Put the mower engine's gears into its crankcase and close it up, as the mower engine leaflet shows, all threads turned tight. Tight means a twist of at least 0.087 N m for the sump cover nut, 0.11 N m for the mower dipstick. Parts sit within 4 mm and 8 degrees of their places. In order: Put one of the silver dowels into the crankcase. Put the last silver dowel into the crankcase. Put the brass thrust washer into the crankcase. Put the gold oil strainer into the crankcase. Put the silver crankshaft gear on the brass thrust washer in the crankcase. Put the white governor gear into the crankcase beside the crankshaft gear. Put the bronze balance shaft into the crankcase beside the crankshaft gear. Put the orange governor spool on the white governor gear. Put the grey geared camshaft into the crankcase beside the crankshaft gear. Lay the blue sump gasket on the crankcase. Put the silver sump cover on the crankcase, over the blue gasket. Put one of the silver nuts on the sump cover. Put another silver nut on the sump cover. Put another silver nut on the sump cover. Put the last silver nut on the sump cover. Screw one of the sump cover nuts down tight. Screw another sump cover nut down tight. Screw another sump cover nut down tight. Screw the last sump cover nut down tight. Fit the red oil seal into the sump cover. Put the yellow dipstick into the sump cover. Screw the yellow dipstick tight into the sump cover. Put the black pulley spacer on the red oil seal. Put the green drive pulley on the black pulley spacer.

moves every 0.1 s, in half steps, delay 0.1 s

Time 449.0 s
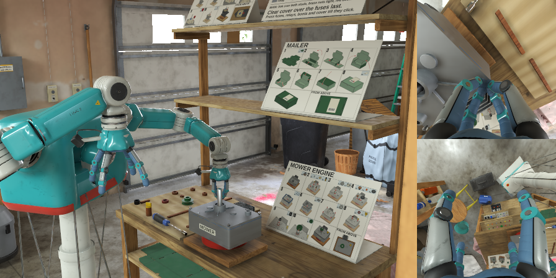C512 R445574494501600500532500595126t500427623i572500623m500572623r428500623e389550460 L510646660500600501438499578000t500505622i507500622m500494622r493500623e470575716

L500524502500612502500i476500481m500525480r527500480e505496495
L500526502500612502500t500482487i475500480m500526479r527500478e505496495
L500526502500614502500t500481486i474500479m500527478r528500477e503504495
L500526502500614502500t500480486i473500478m500528477r529500476
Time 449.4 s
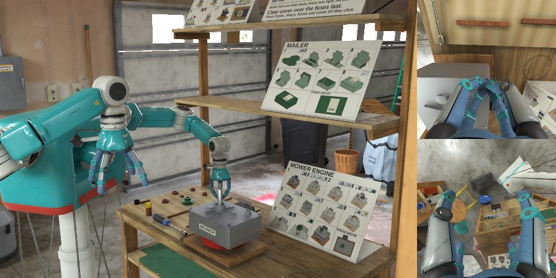C512 R444574494501600500532500595126t500427623i572500623m500572623r428500623e389550460 L510646660500600501516499599000t500505622i507500622m500494622r493500623e470572716

L500526502500612502500t500480485i472500477m500529475r530500475
L500526502500614502500t500479484i471500476m500530474r531500474
L500526502500614502500i470500475m500531473r532500473
L500526502500614502500t500478482i469500473m500532471r533500471
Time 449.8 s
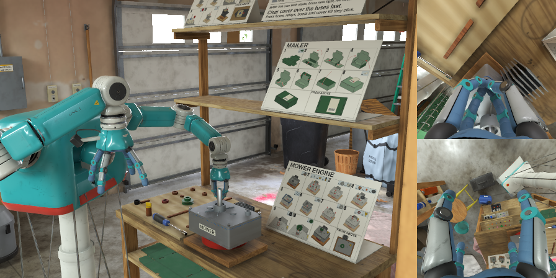C512 R444574494501600500532500595126t500427623i572500623m500572623r428500623e389550460 L510646660499600501584500554000t500505622i507500622m500494622r493500623e471571716

L500526502500612502500
L500526502500612500500
L500526500500614500500
L500526500500614502500
